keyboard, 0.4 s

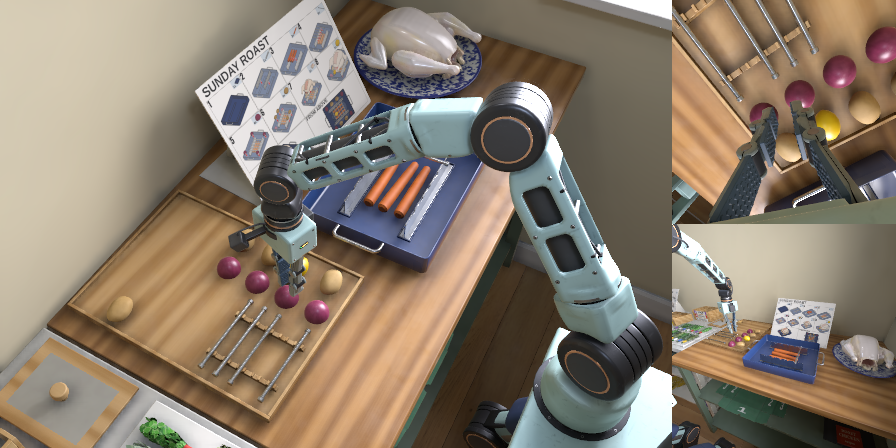R -87 1044 714, 0 100 1, -68 0 73, 19. Base. Camera 1148, 0 78 63, 100 0 0

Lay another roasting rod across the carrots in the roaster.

> a50 f7 s73 q14
